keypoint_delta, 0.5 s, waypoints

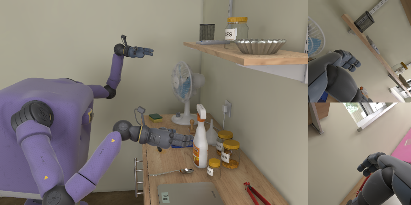R 87 363 849, 79 25 56, 57 3 -82, 73, tips 17 -4 106, 26 84 106, 7 84 106. L -65 116 1427, 25 1 -97, -95 -16 -25, 83, tips 17 11 104, 26 -92 107, 7 -92 107. Camera 597, 0 27 96, 100 2 0

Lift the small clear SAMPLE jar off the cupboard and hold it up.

R555631610534548452492543421t500499501i500500500m500500500 L500500501
